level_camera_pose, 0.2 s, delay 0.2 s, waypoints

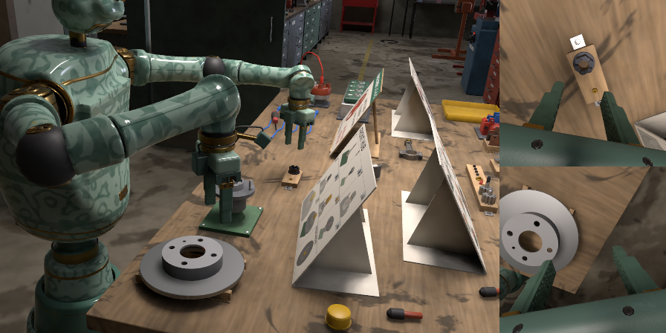R -44 443 844, 1 100 0, 41 -1 -91, 70. L 167 560 1533, -2 100 0, 67 1 -75, 46. Base. Camera 684, 1 39 92, 100 -4 0
R489611461501600500541499409070 L542640633498600500567501425046 B500500500

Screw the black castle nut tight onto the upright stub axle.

R489611461501600499542499409070 L542643634499600501570501429046
